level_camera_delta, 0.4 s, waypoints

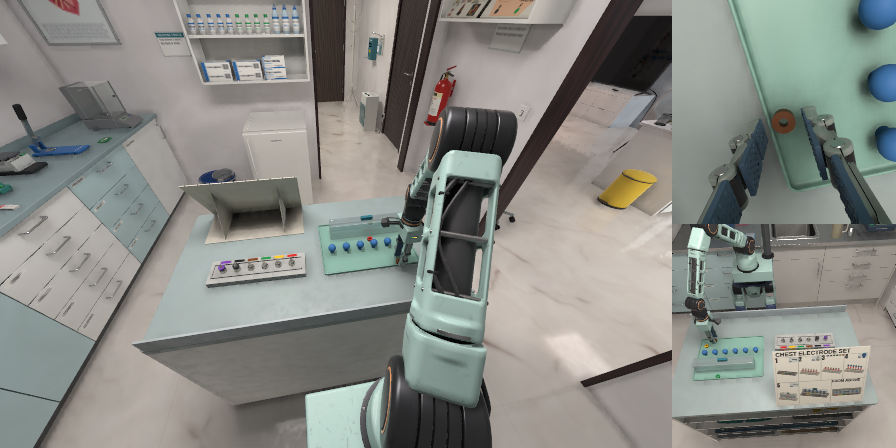R 245 672 543, 0 100 -1, -16 1 99, 37. Base. Camera 1572, 0 68 73, 100 0 0

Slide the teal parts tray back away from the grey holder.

R500512500500500500500 B500500500
